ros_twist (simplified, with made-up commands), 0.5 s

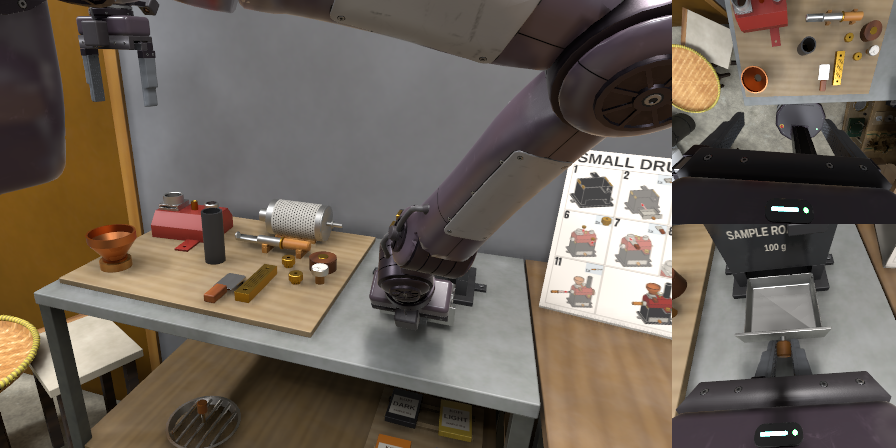R 544 -289 31, 67 8 -74, 13 -99 0, 19. L 462 211 353, 0 0 -100, 0 -100 0, 110. Base. Camera -102 -448 439, 84 40 -36, 43 -90 2

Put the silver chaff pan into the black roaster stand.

right_twist: {linear: {x: 0.020, y: 0.001, z: 0.000}, angular: {x: 0.00, y: 0.00, z: 0.00}}
right_gripper: {position: 0.000}
left_twist: {linear: {x: 0.000, y: 0.000, z: 0.000}, angular: {x: 0.00, y: 0.00, z: 0.00}}
left_gripper: {position: 0.110}
cmd_vel: {linear: {x: 0.000, y: 0.000}, angular: {z: 0.000}}
